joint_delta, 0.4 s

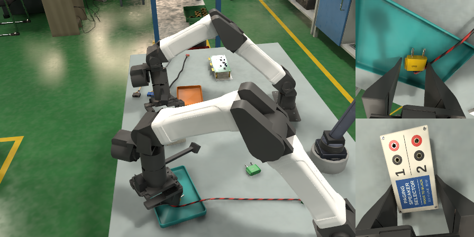R joints 6 47 69 70 71 75, 477 -160 18, -11 32 -94, 94 35 1, 75. L joints 17 38 76 64 90 52, 444 148 21, 3 -1 -100, -58 81 -2, 47. Camera 351 730 701, 9 -80 -59, -100 -6 -6

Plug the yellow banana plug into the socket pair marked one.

L500500500500500500498
